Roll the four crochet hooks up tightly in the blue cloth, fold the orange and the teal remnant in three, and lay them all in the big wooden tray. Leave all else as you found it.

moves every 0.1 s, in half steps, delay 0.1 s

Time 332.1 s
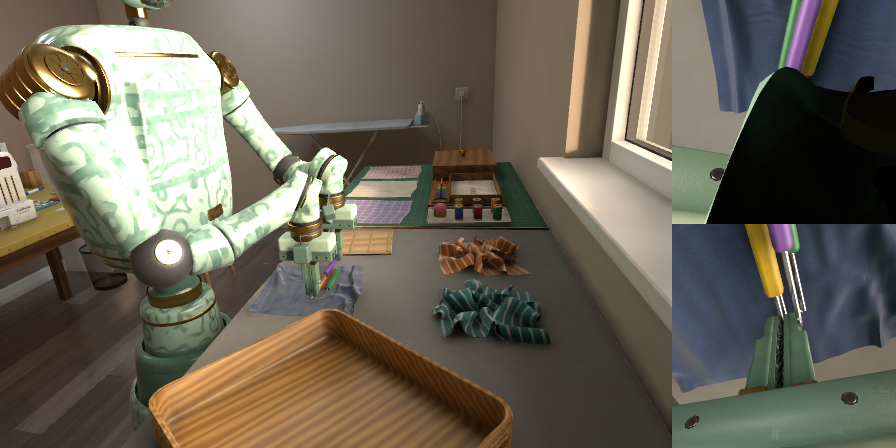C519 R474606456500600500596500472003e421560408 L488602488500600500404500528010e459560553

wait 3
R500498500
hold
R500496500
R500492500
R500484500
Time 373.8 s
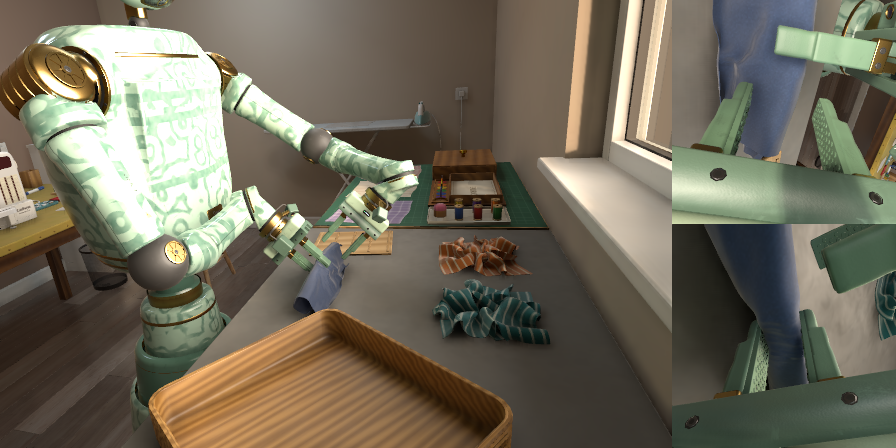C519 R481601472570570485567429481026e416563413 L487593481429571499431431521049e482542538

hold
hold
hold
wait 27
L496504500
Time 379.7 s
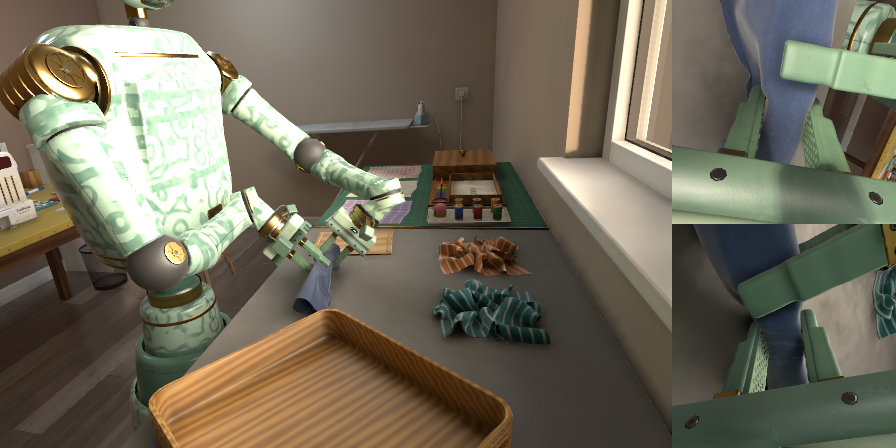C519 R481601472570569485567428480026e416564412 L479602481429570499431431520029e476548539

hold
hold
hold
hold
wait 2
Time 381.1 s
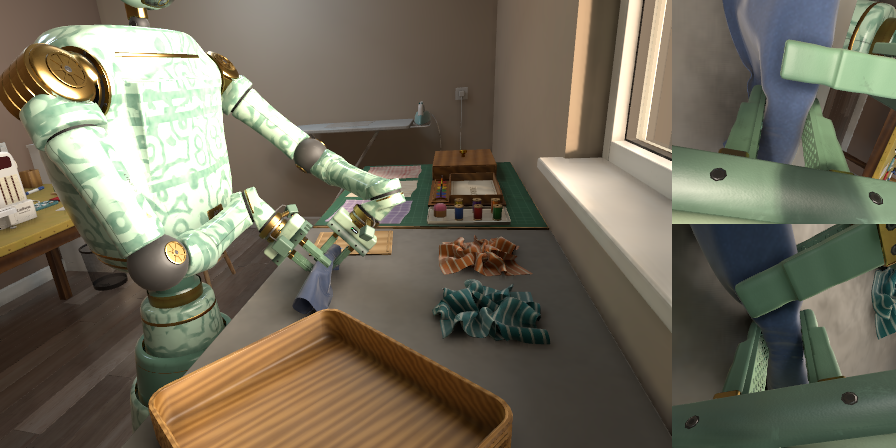C519 R481601472571569485566428480026e416564412 L479602481429571499431431520028e476548539

hold
hold
hold
hold
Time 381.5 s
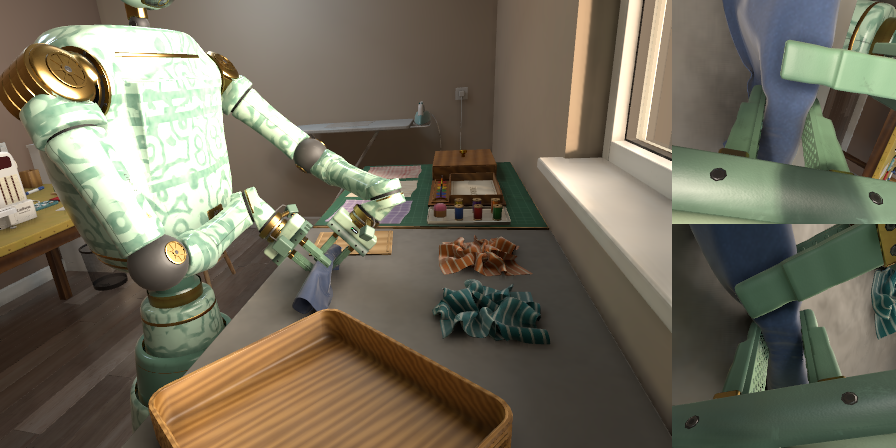C519 R481600472571569485566428480026e416564413 L479602481429571499431431520028e476548539

hold
hold
hold
hold
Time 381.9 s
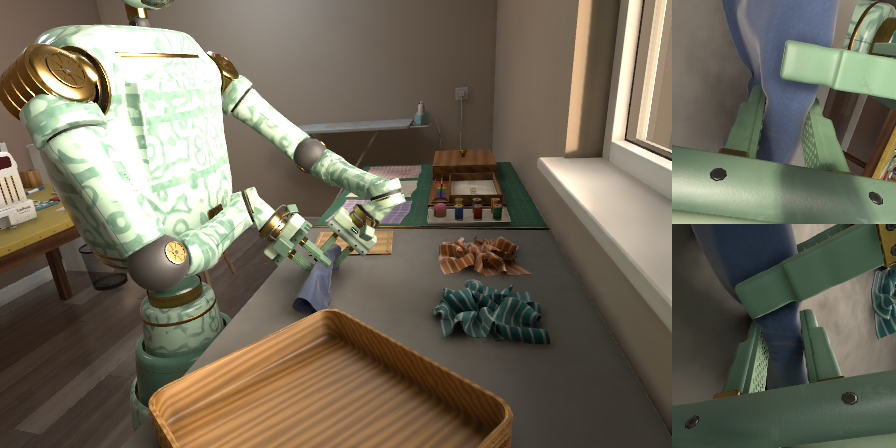C519 R481601472571569485566428480026e416564413 L479602481429571499431431520028e476548539

hold
L497498499
hold
hold
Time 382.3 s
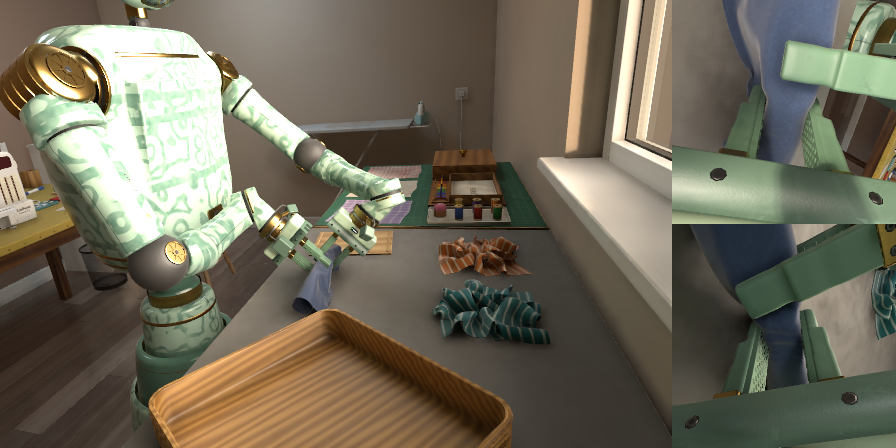C519 R481601472571569485566428480026e416564413 L479602481429571499431431520028e476548539

hold
hold
hold
hold
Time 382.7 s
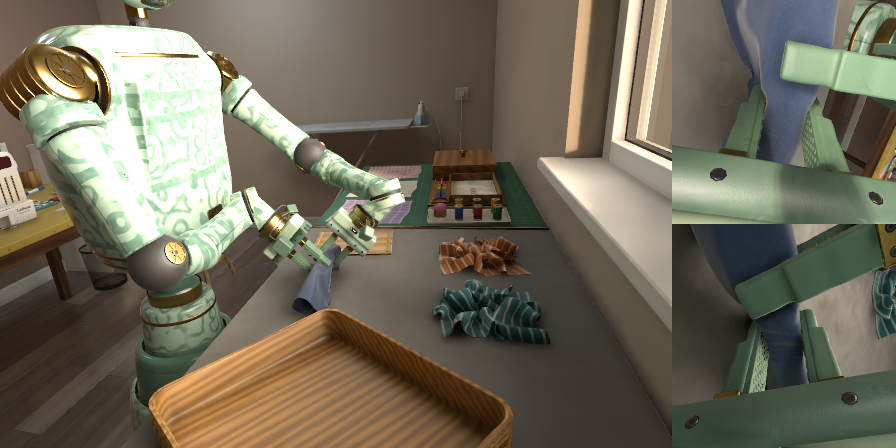C519 R481601472571569485567428480026e416564413 L479602481429571499431431520028e476548539

hold
hold
hold
hold
hold
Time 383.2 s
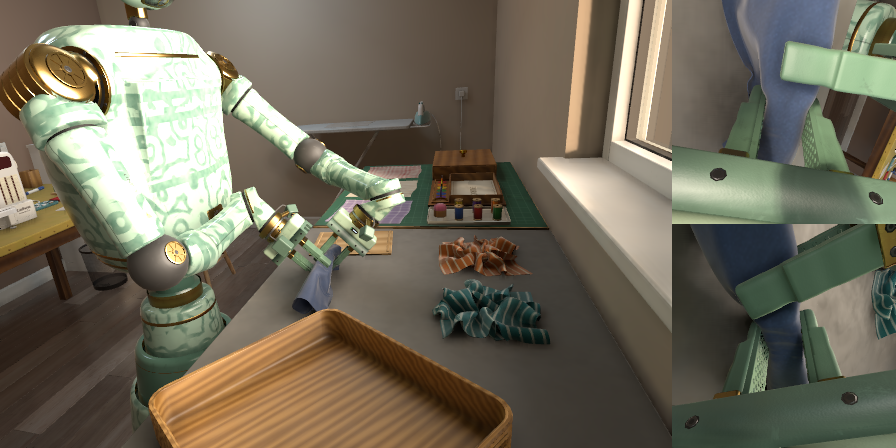C519 R481601472571569485566428480026e416564413 L479602481429571499431431520028e476548539

hold
hold
hold
hold
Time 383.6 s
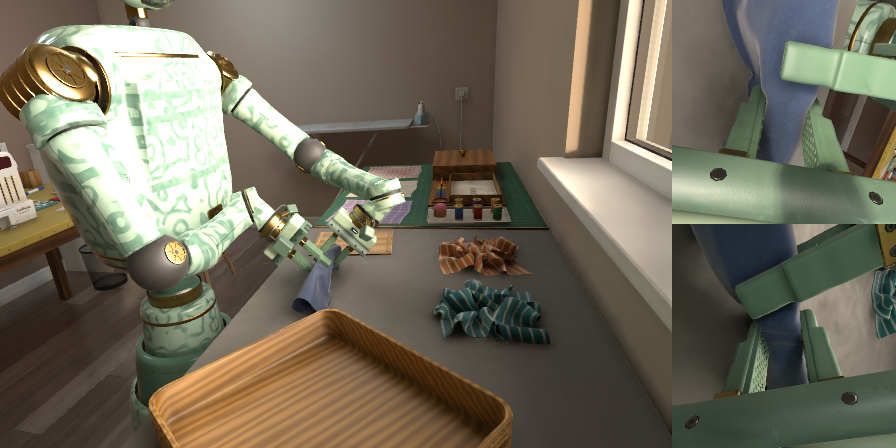C519 R481601472571569485566428480026e416564413 L479602481429571499431431520028e476548539

hold
hold
hold
hold
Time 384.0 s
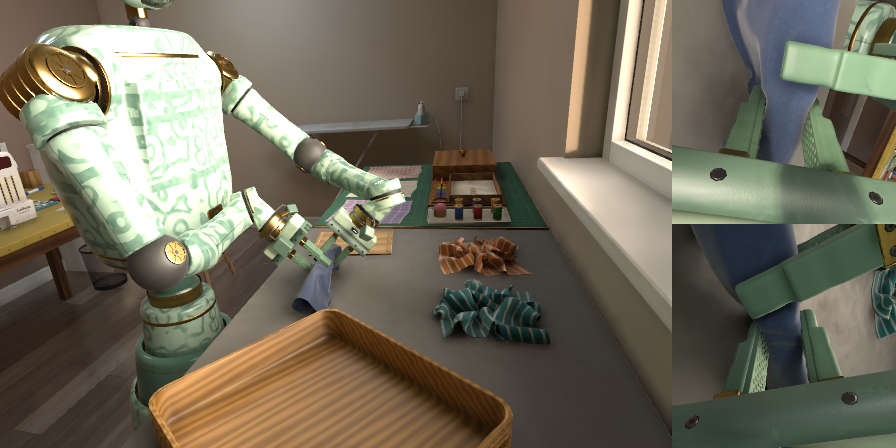C519 R481600472571569485566428480026e416564413 L479602481429571499431431520028e476548539

R498500501500500500505
R498500501498500501510
hold
R500498500500500500507 L498500501500500500497
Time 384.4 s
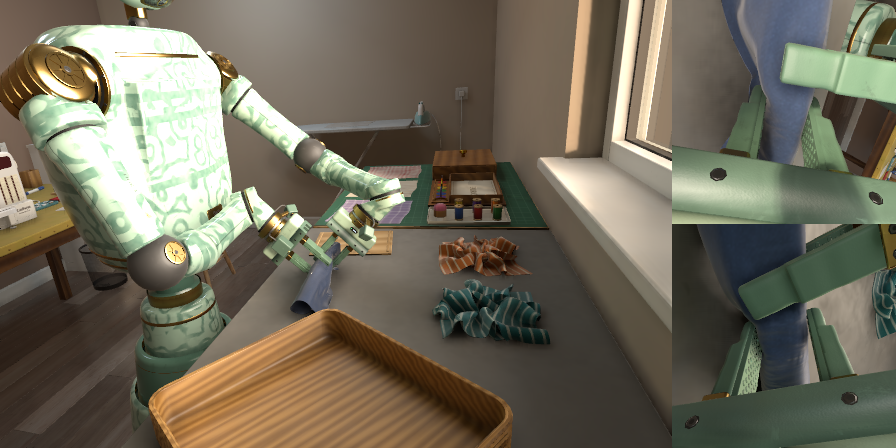C519 R481601472570569484567428481036e416564413 L479601481429570499431431520027e476548539

R496496500501500502500
R491490501502500503504 L500500500500500500497
R488486500503500508500
R486484497503500512500 L500498500500500500497
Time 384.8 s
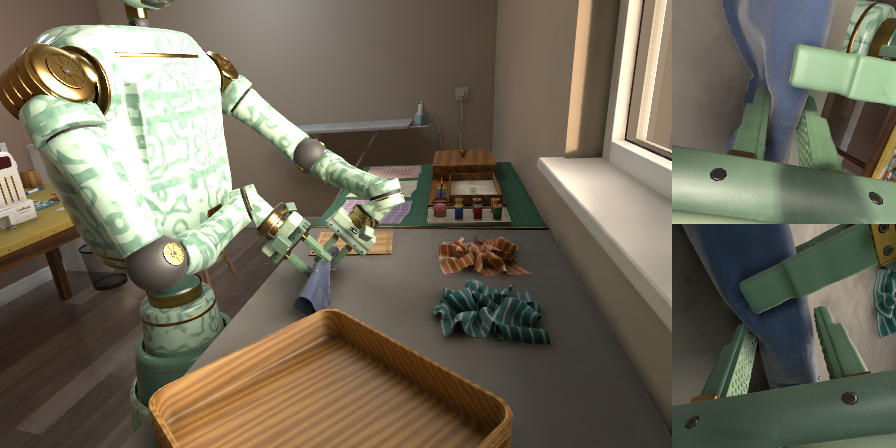C519 R479599473569571485568430480048e416564413 L479602481429570499431431520021e476548539

R482482495503500517500
R485480491506500520497
R488482489506502517500
R491484486506502513500 L500500500499502498500
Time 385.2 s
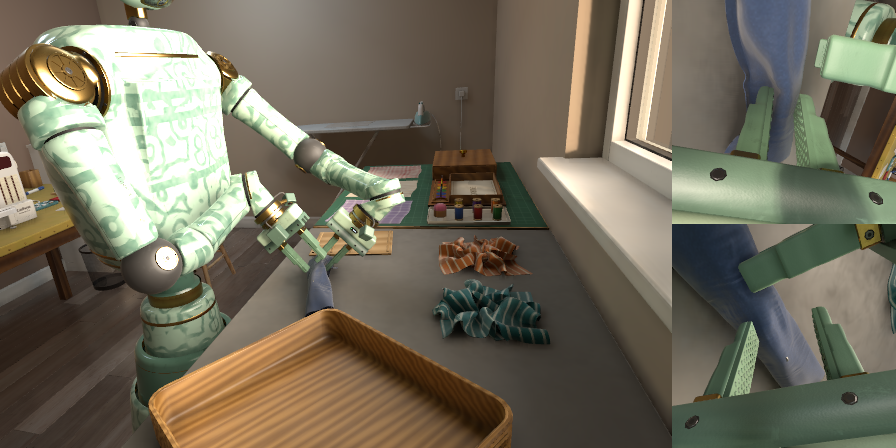C519 R476595471559580488577440478045e413565413 L479601481429570499431431520018e476548539

R493478481510502515500
R493480481509500514500 L500498500501500497500
R495490492504500507500
R499498498501502502497 L500498500499500498500
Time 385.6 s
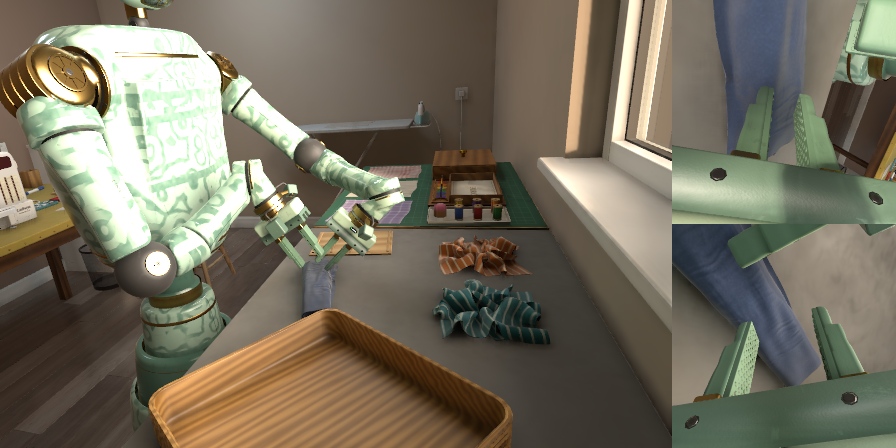C519 R475592467551586493582449474045e411566412 L479601481430572499430432521018e476548539

hold
hold
hold
hold
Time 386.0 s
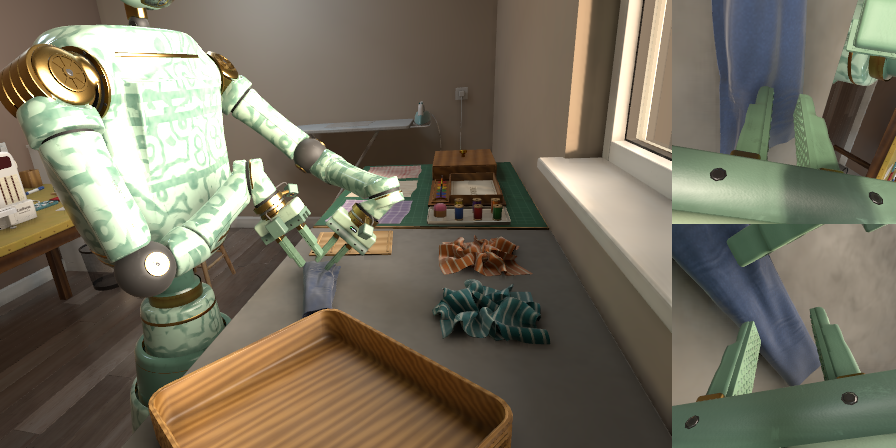C519 R475592468551586493582449473042e411566412 L479601481430572499430432521018e476548539

R499498498 L500498500500500500504
R498494485503500505503 L504494502500502496500
R496492472506500510507 L508488505497502492511
R494490457508500516500 L511480510497504488500
R494488449511500521504 L511476514496504486508
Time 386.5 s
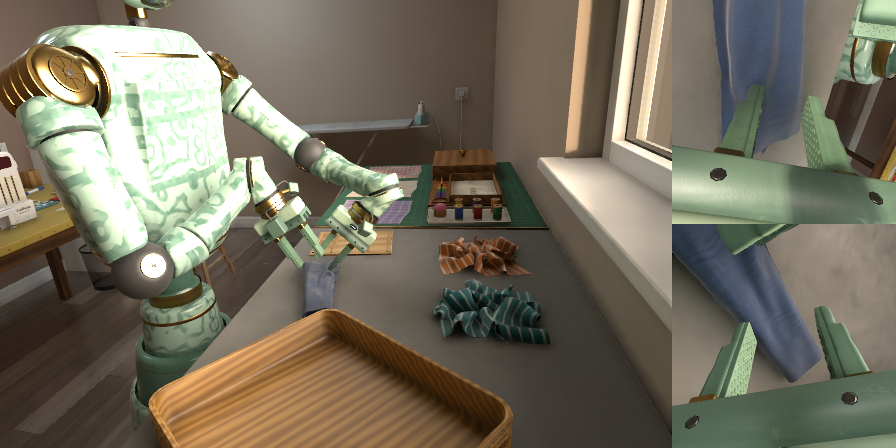C519 R474591465548588495584453472049e410566410 L480600481433574499428434522031e477547541

R495490451511500521500 L511478517493504481500
R498496459510498520504 L506482520491502478507
R500498462509498518500 L502484525491500475500
R503498467511500517503 L498486527491500475507
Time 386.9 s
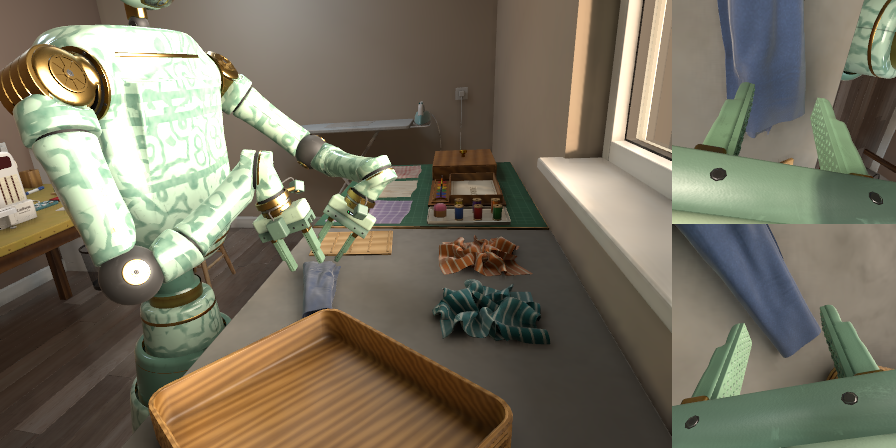C519 R473589454534594503590469470057e408565404 L482596485444583496420447527046e477547549

R502500470510500515500 L497488528490500473500
R503500475510500515503 L494492528488500474505
R503502475510498515500 L493496526488500474500e462518548
R502504477510498512504 L492500524491500475506
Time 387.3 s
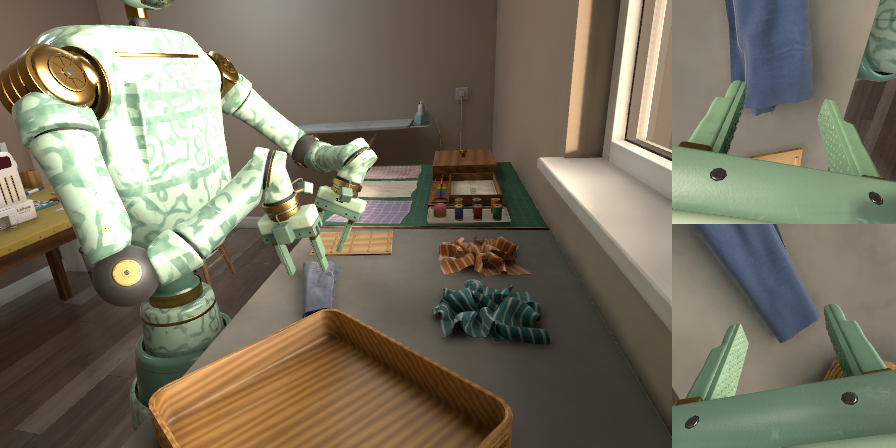C519 R474589448522597510593482468063e410563400 L482593491461592489411466530058e472549562

R502504480512500511500 L491500523491500475500
R503506482509500511500 L489500521490500473504
R502506485508500509500 L490500518490500476500
R501506487508500509503 L490500514493500481500
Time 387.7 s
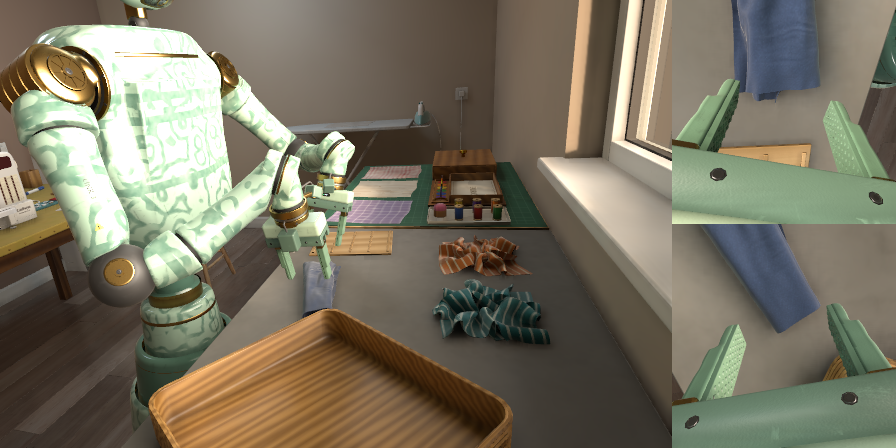C519 R475590443513598518595493468067e410561396 L480593496480596482406487532068e463552571

R499506491507500507500 L492500510496500486500
R501504494 L494500506496500490500
R501502497501500502500 L498500504497500495500
hold
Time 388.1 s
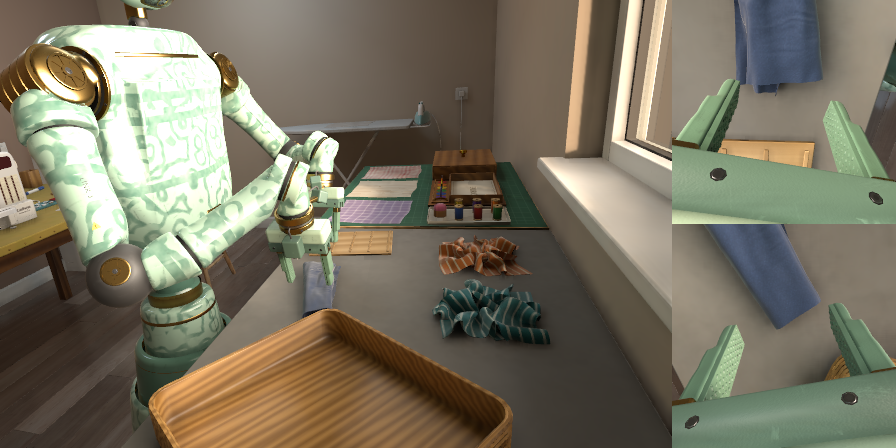C519 R475592441508597523595499468070e410560395 L478593498491597478405499532068e457553577

L498500501
hold
hold
hold
L508506497504496500497
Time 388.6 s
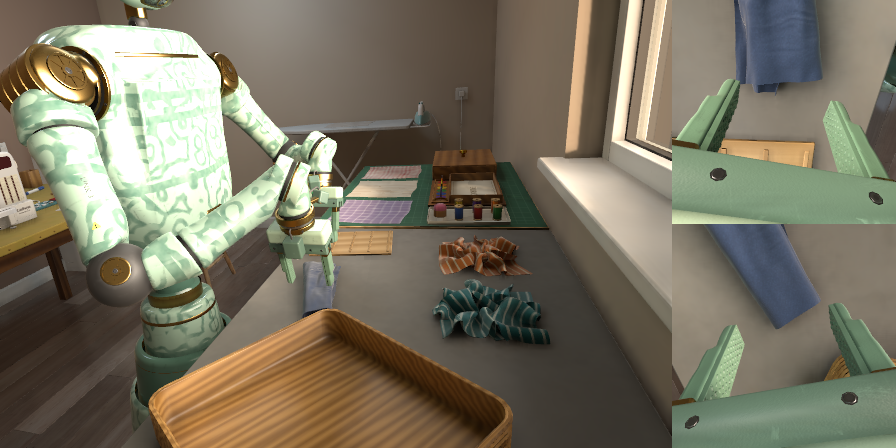C519 R475592441508597523595500468070e410560395 L478593498492597477405500532068e457553577

L516514492509494499500
L524522490515490498497
L529528489519488497500
L528534487521488499497e515512453
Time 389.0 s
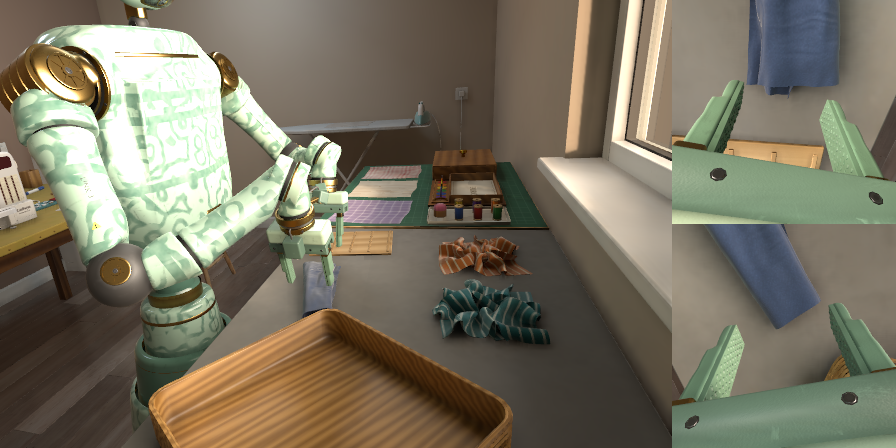C519 R475592441508597523595500468070e410560395 L482597497494599485404498526062e459554573

L524536490519488500500e511514453
L518532491515490498497
L512528493512494497500
L507522496509496499497
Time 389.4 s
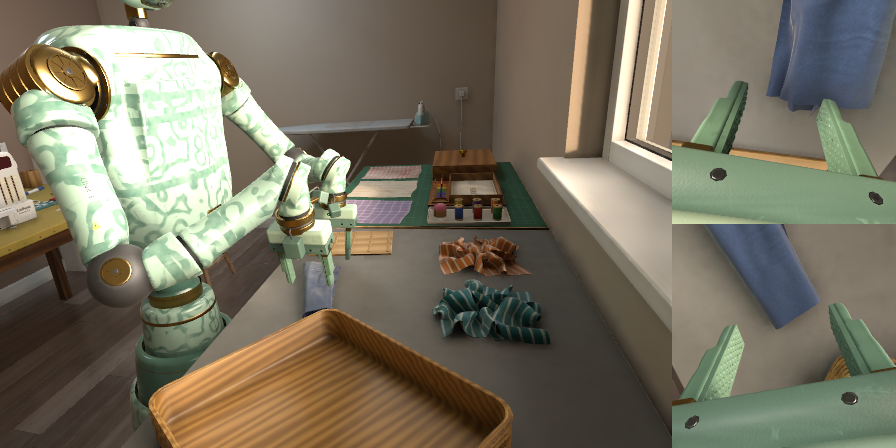C519 R475592441508597523595500468070e410560395 L487604494495600497402496518056e462556563

L505516497506496498500
L502508499502498499497
L500502500500500500500
L500500500500500500497
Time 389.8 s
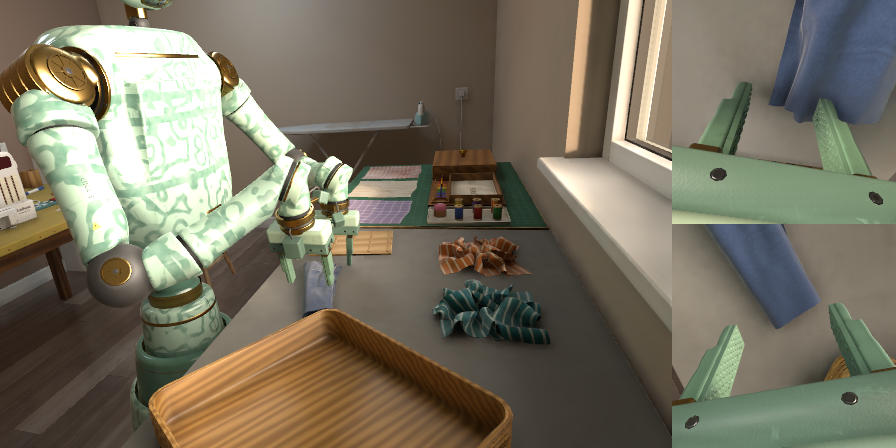C519 R475592441508597523595500468070e410560395 L488607494496600501401496516050e462557560

L500500500
L498500501500500500497
hold
L500502500500500500497
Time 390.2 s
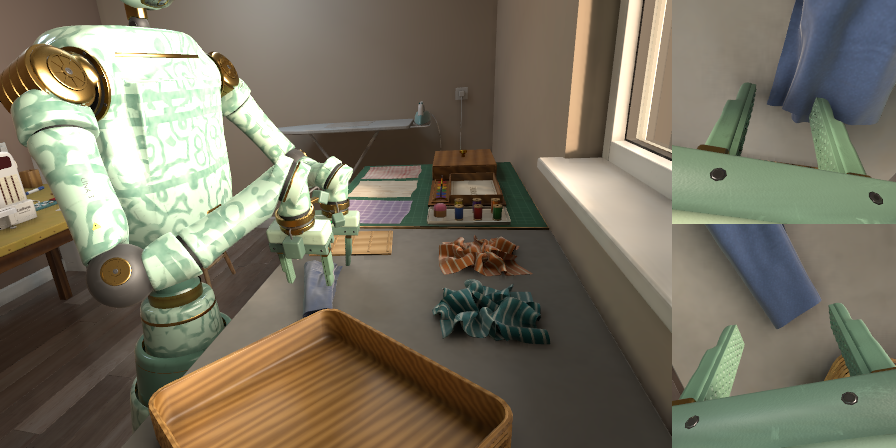C519 R475592441508597523595500468070e410560394 L488608494496600501401496516044e462557560

L500504500
L500506500500500500497
L500508500
L500498500500500500497
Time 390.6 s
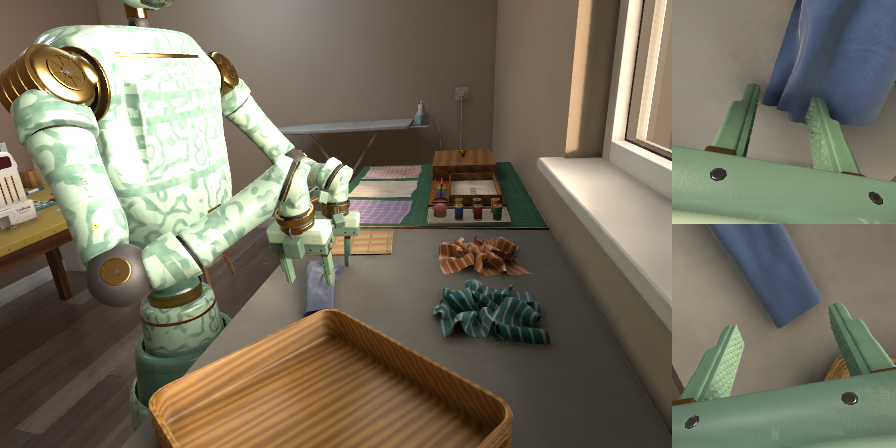C519 R475592441508597523595500468070e410560395 L488608494495600501401495516039e462557560

hold
L500500500499500498497
hold
L498500501502500499497
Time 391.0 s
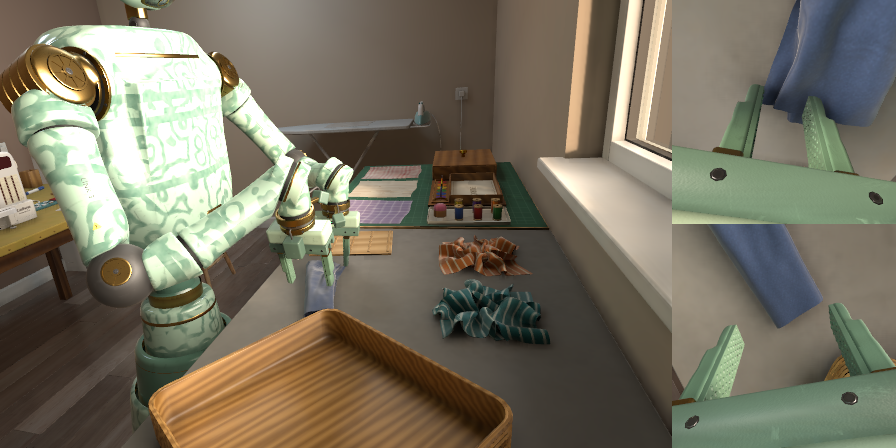C519 R475592441508597523595500468070e410560395 L488608494496600500401496517033e462557560

hold
L500500500500500500497
hold
L500500500500500500497
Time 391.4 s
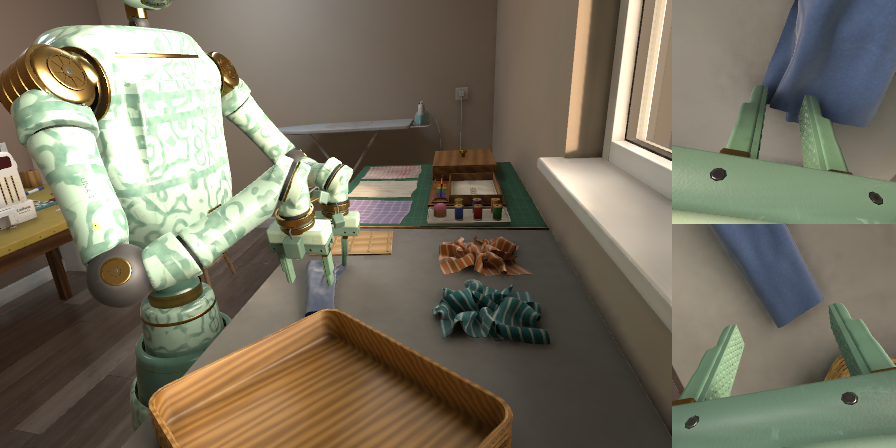C519 R475592441508597523595500468070e410560395 L488608494496600501401495517027e462557560

hold
L500498500500502500504
L500492500
L502490499499504498500
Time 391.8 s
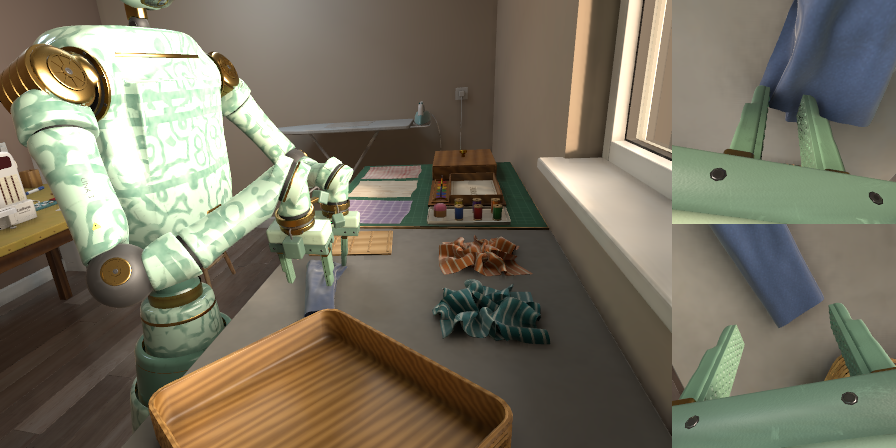C519 R475592441508597523595500468070e410560394 L488608494495600501402495517028e463557560

L503490498499506498497
L509494499502508499500
L513496499502512499500
L512500497500512500500
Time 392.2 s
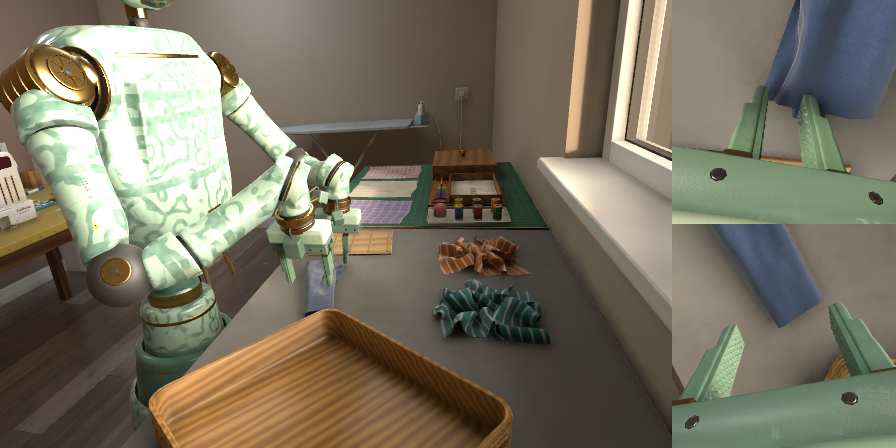C519 R475592441508597523595500468070e410560394 L490606494496600502403496522025e464556560

L509504499500508500500
L504508500499506498500
L502510499499504498497
L500510500500502500497
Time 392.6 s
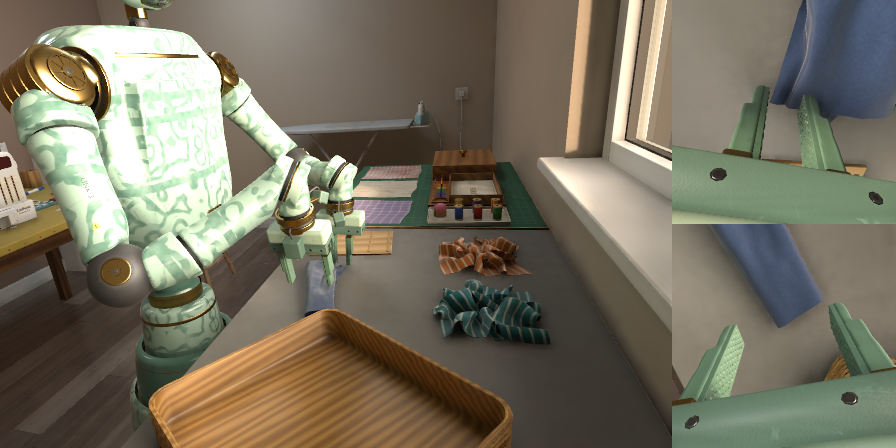C519 R475592441508597523595500468070e410560394 L491607493497600501404497528025e464556559

L498510501
hold
L500502500
hold
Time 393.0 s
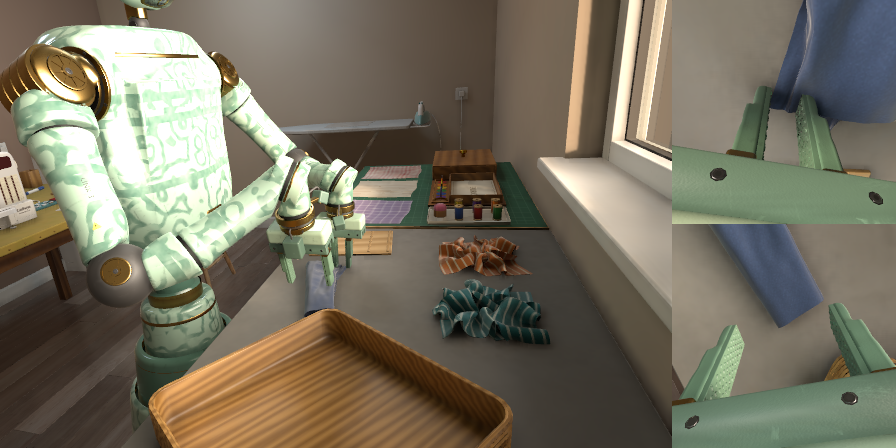C519 R475592441508597523595500468070e410560394 L491609493497600502404496529022e464557558

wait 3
L498500501
L498502501
L498504501
hold
L500502500
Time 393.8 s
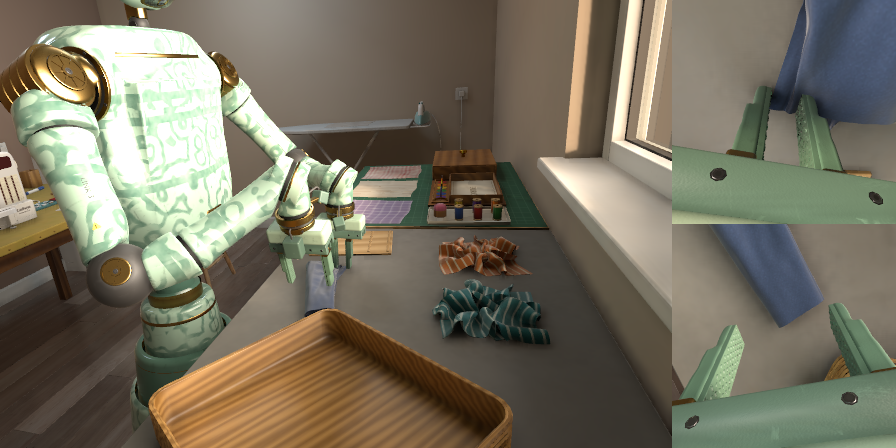C519 R475592441508597523595500468070e410560394 L491610493497600502404496529022e463557558

L500502500
hold
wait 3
L500502500
hold
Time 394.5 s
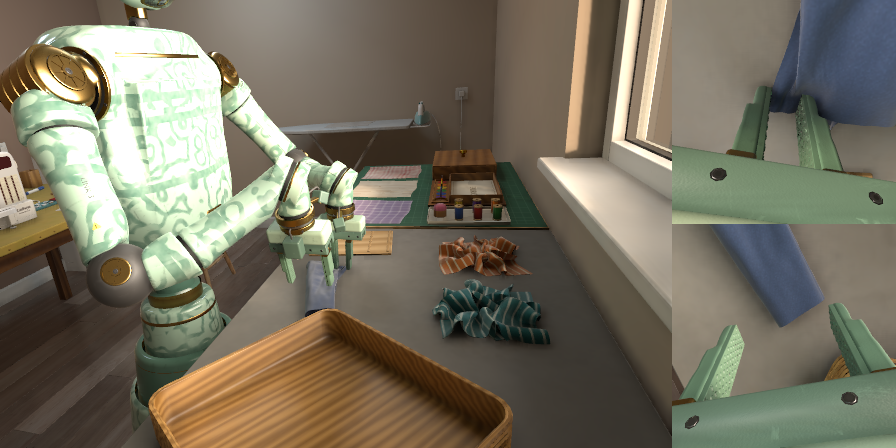C519 R475592441508597523595500468070e410560395 L491610493497600502404496529022e463557558

L497504499498500501496
hold
L496502500500500500493
L494502502
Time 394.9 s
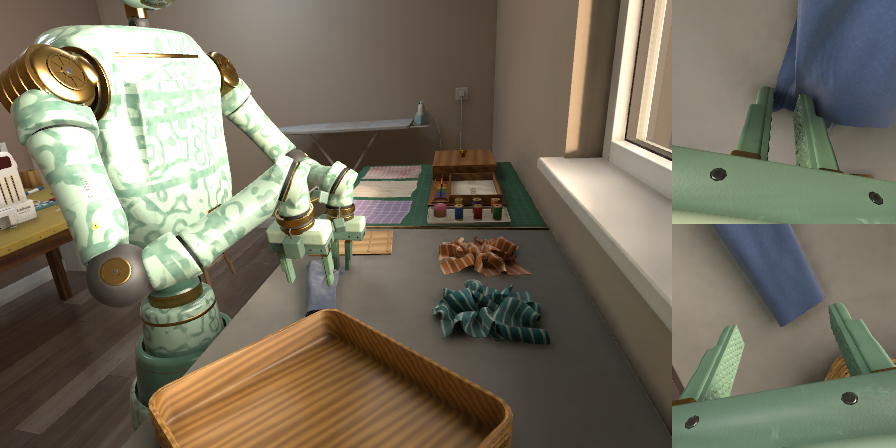C519 R475592441508597523595500468070e410560395 L491610493497600501404496529018e463557558

L495502503500500500497
L495502503
L495502503500500500497
L495502503
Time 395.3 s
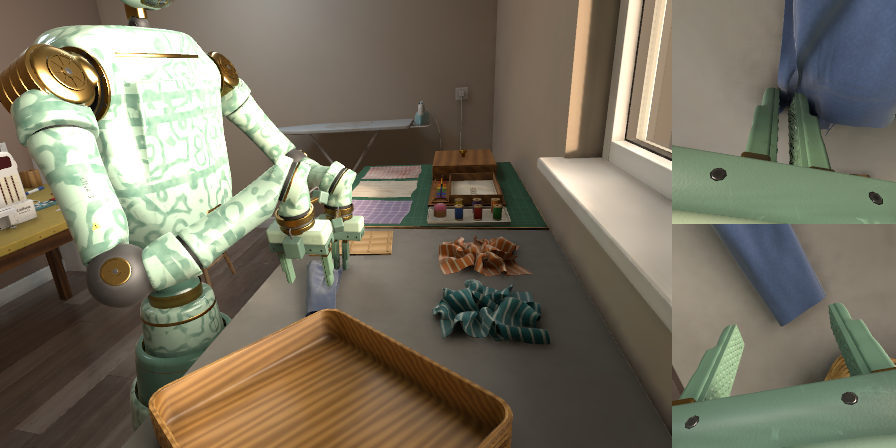C519 R475592441508597523595500468070e410560395 L491611493497600501404497529010e463557559

L495502503
L495502503
L495502503
hold
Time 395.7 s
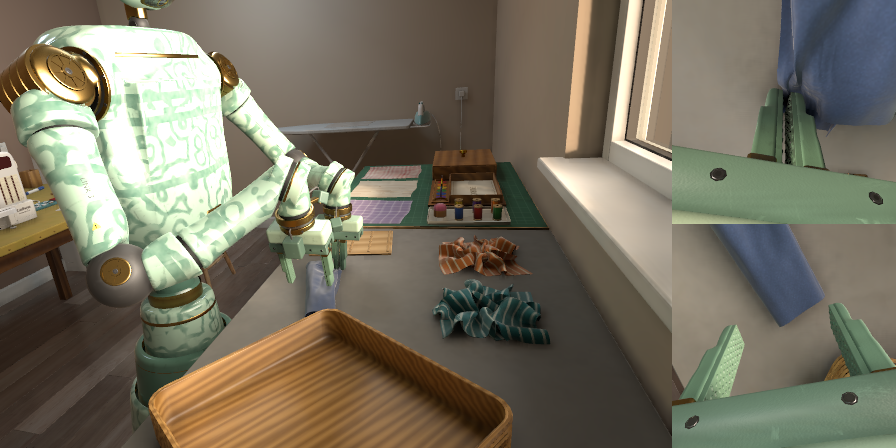C519 R475592441508597523595500468070e410560395 L490610494497600500404497529004e462557560

hold
hold
L498494501502498499500
L497488502501496497500
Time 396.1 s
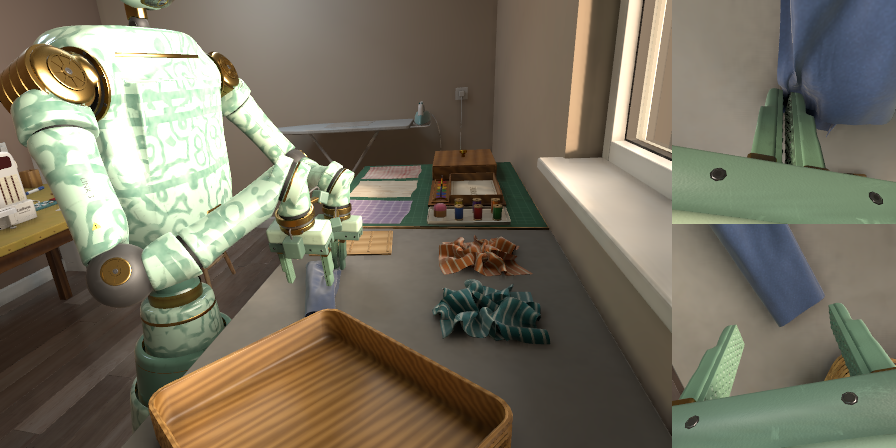C519 R475592441508597523595500468070e410560395 L490610494497600501404497529004e462557560

L496480500500494496495
L496472500500494496500
L494468502501496497500
L491470501500496500500
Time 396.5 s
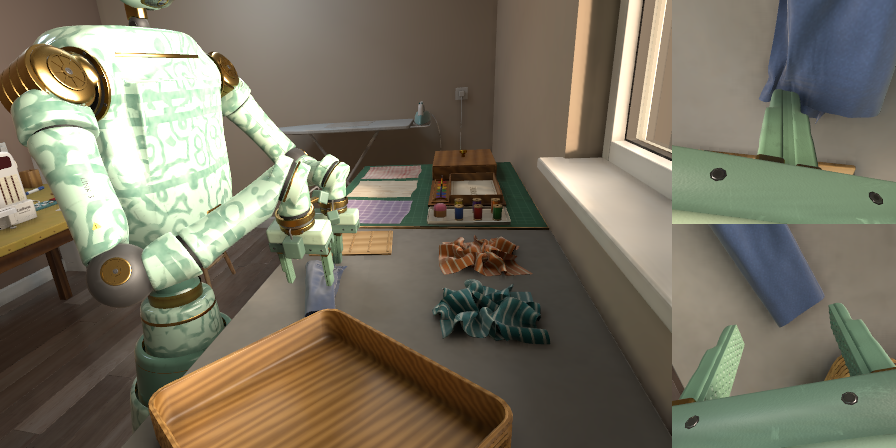C519 R475592441508597523595500468070e410560395 L489605494500600500403500525000e463556561

L493482500
hold
hold
L502500499500500500510
L506502498501502502519
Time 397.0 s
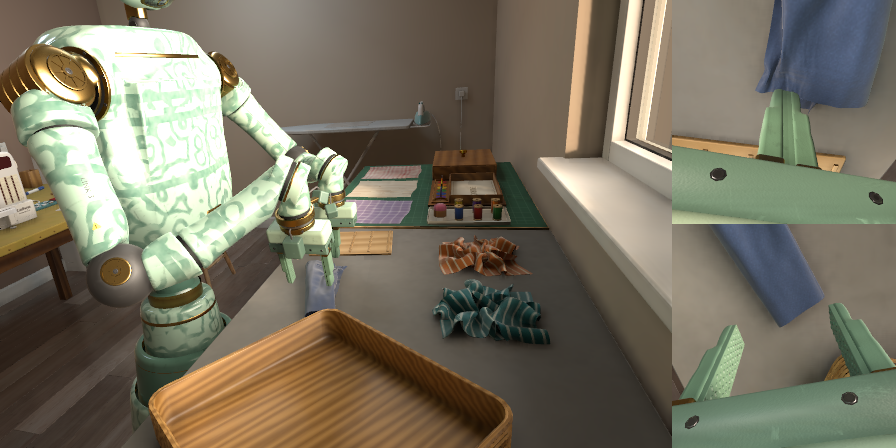C519 R475592441508597523595500468070e410560394 L488602494500600500403499523000e464555562

L509506499499504503500
L509508499500504504508
L509510499500504504500
L511510498501504502500
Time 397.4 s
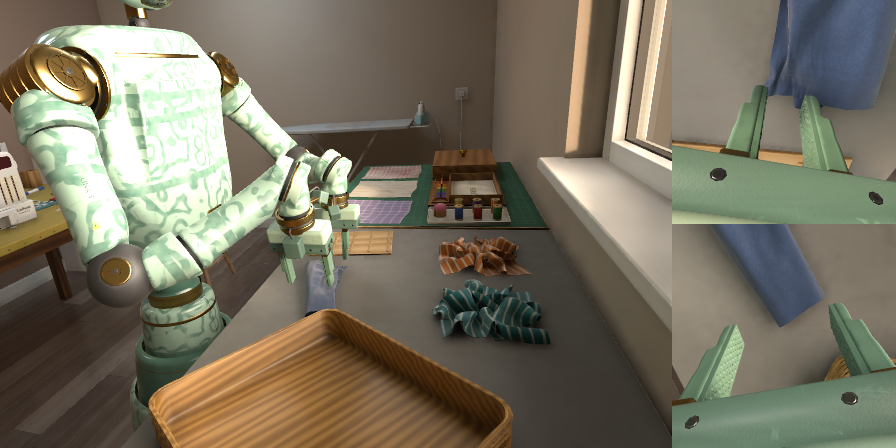C519 R475592441508597523595500468070e410560394 L489604494497600501403497525027e465555561

L508512497500504500500
L506512498
L504512500
L502514499500502500500
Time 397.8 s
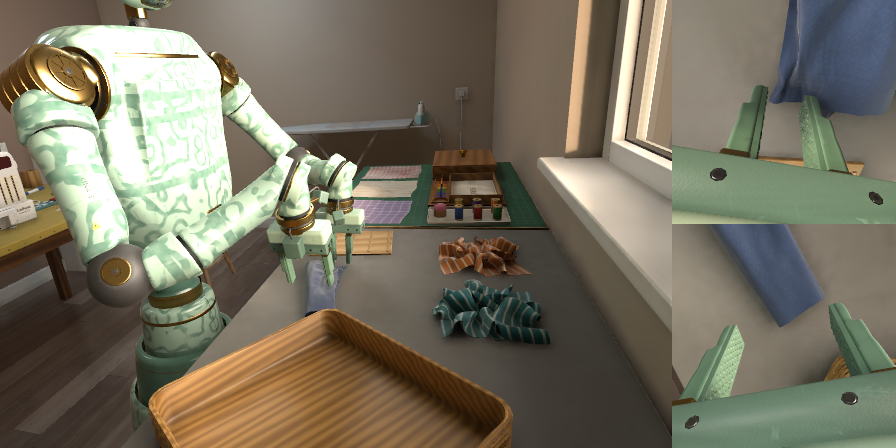C519 R475592441508597523595500468070e410560394 L491606493496600501404496528027e465556559

L502514499
L500510500
L498508501
L498506501
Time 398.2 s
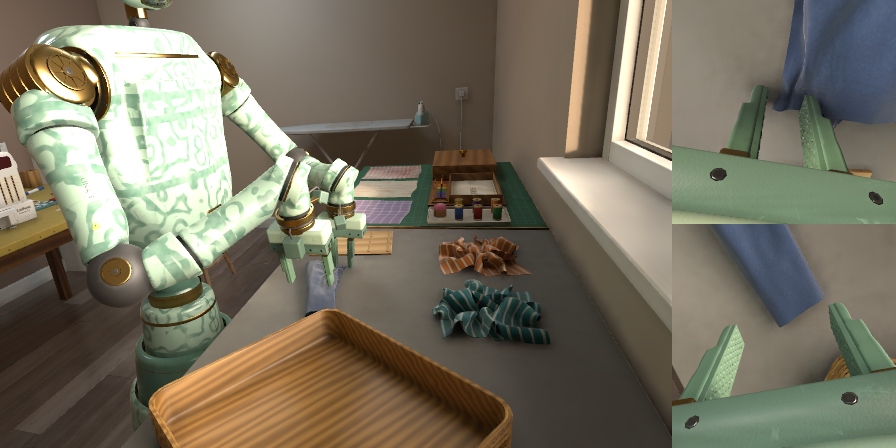C519 R475592441508597523595500468070e410560394 L492609493496600501404496529027e464556558

hold
hold
hold
L500502500
L500504500
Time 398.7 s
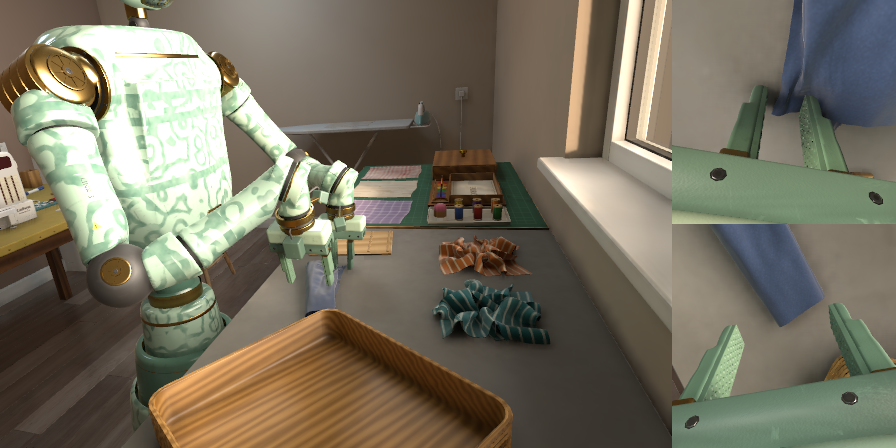C519 R475592441508597523595500468070e410560394 L492610493496600501404496529027e464557558

L497504499
L497504499
L497504499500500500495
L496504500
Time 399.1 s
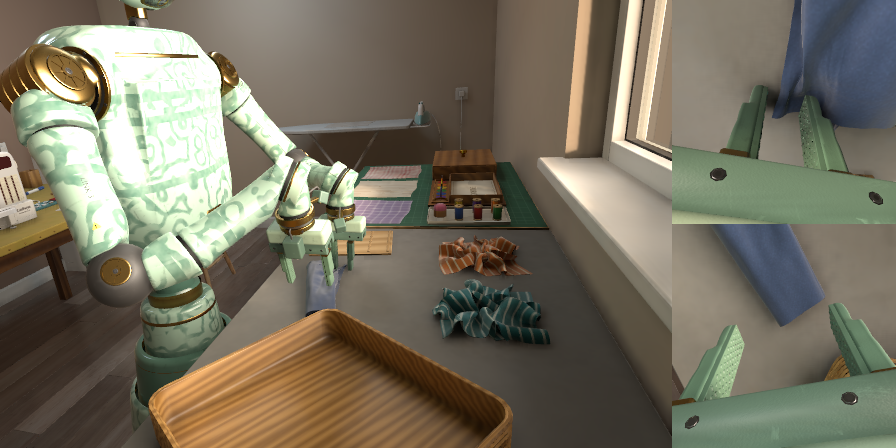C519 R475592441508597523595500468070e410560395 L492611493497600501404497529027e463557558

L494504502500500500495
hold
L497502502500500500495
L494502502
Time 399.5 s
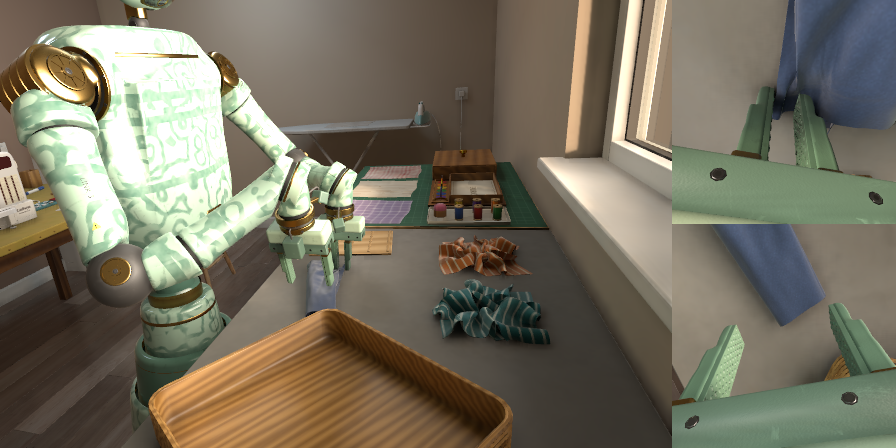C519 R475592441508597523595500468070e410560395 L491611493497600501404497529017e463557559

L494502502500500500497
L495502503
L497504502500500500497
L495504503
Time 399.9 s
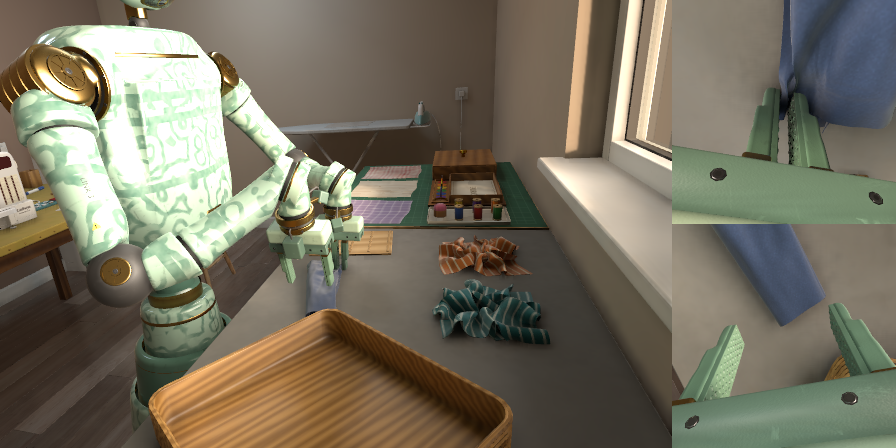C519 R475592441508597523595500468070e410560395 L490611493497600501404496529009e463557559

L495502503
hold
hold
hold
L498504501
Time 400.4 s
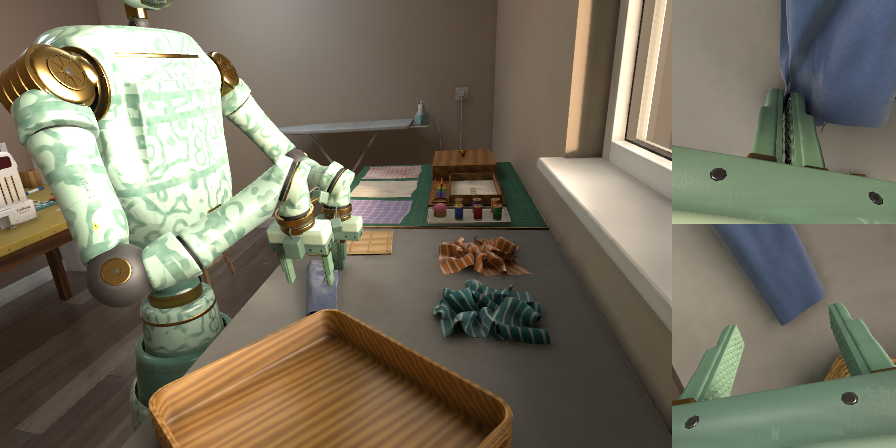C519 R475592441508597523595500468070e410560394 L490611494497600501404497529004e463557560

hold
hold
hold
L497502502
hold
hold
hold
L498504501
hold
hold
hold
L498502501
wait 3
L498504501
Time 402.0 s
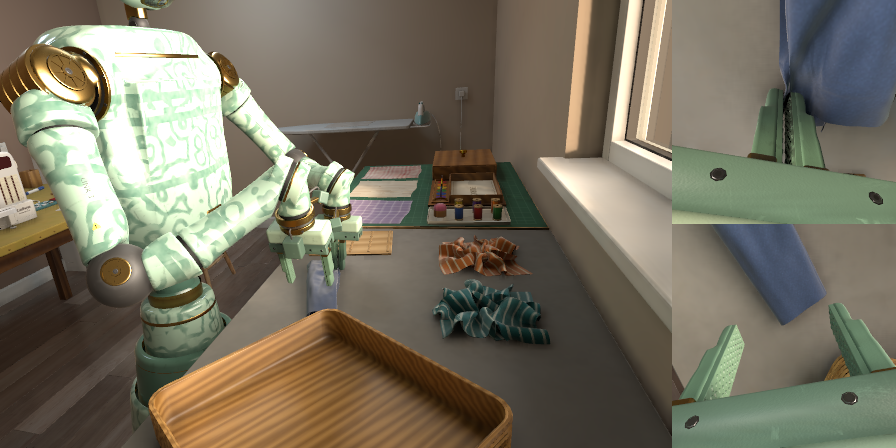C519 R475592441508597523595500468070e410560395 L490611494497600501404497529004e463557560

hold
hold
L498502501
hold
hold
L498504501
hold
hold
L498502501
hold
hold
L498504501
hold
hold
L498502501
hold
hold
L498504501
hold
hold
L498502501
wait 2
L498504501
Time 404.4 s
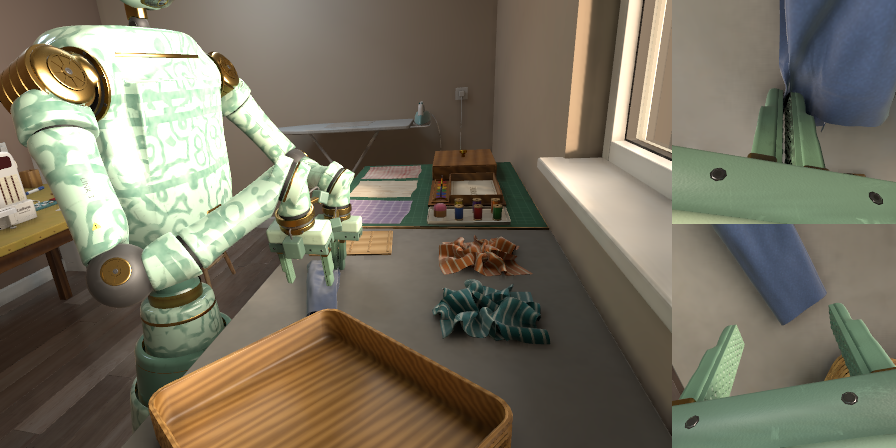C519 R475592441508597523595500468070e410560395 L490611494497600501404497529004e463557560

hold
hold
L498502501
hold
hold
L498504501
hold
hold
L498502501
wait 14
L500492500499498498500
L498484501500496496500
